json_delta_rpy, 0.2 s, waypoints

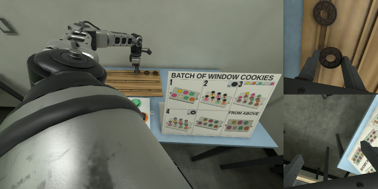R 306 -153 400, 0 0 -100, 0 100 0, 110. L 382 590 57, 0 1 -100, -60 -80 -1, 42. Base. Head 57 50. Camera 82 65 500, 35 54 -77, 84 -54 0

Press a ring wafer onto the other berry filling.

{"right": {"position": {"x": -0.3, "y": 0.0, "z": 0.1}}, "left": {"position": {"x": -39.0, "y": -30.7, "z": 9.0}, "rotation": {"roll": -0.3, "pitch": 0.2, "yaw": 0.2}, "grip": 0.34}, "base": {"forward": -0.2, "left": 0.0, "turn_left": 0.0}, "head": {"pan": -0.1, "tilt": 0.0}}
